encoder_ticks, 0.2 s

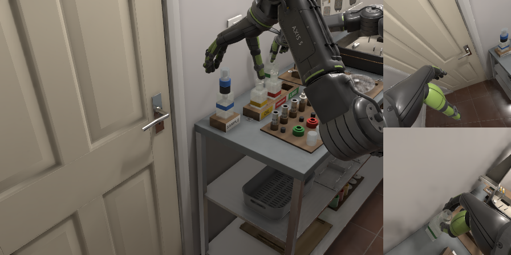R joints 97 43 -111 62 -127 70 -72, 667 -460 131, 28 -6 -96, 29 -95 14, 26, tips 15 26 124, 24 67 125, 6 67 125, -10 40 66, -21 39 59. L joints 131 60 -86 91 92 -98 31, 463 338 442, 0 0 -100, -100 0 0, 96, tips 15 12 123, 21 -106 124, 4 -106 125, -13 -107 122, -28 -104 102. Torso joints 458. Base. Camera 104 1101 831, 45 -71 -54, -85 -52 -4
3147,2535,789,2754,608,2846,1228,26,15,26,124,24,67,125,6,67,125,-10,40,66,-21,39,59,3538,2734,1071,3082,3097,939,2400,96,15,12,123,21,-106,124,4,-106,125,-13,-107,122,-28,-104,102,458,0,0,2048

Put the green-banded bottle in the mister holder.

3148,2535,789,2754,609,2846,1227,10,16,36,122,23,61,124,6,62,123,-10,40,63,-21,39,57,3538,2734,1071,3082,3097,938,2400,96,15,12,123,21,-106,124,4,-106,125,-13,-107,122,-28,-104,102,458,0,0,2048
